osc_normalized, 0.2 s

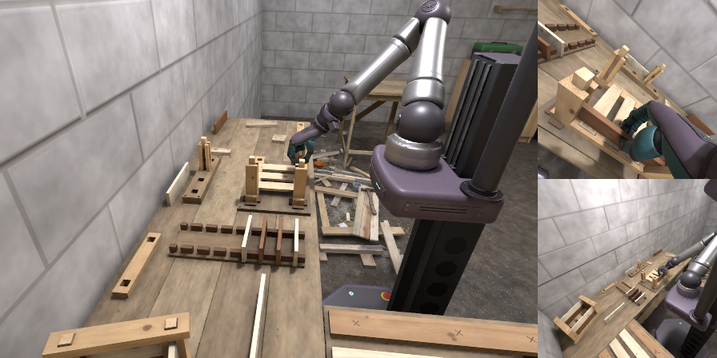R 356 -152 90, -1 -1 -100, 100 2 -1, 6, tips 15 37 124, 24 57 125, 6 57 126, -11 43 56, -22 42 51. Base. Camera 393 834 606, 6 -86 -51, -100 -9 3

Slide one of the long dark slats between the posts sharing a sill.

[-0.004, 0.000, -0.018, 0.000, 0.000, 0.000, 1.00, 0.000, 0.000, 0.000, 0.000, 0.000, 0.000, 0.000, 0.000, 0.000, 0.000, 0.000, 0.000, 0.000, 0.000, 0.000, 0.000, 0.000, 0.000]
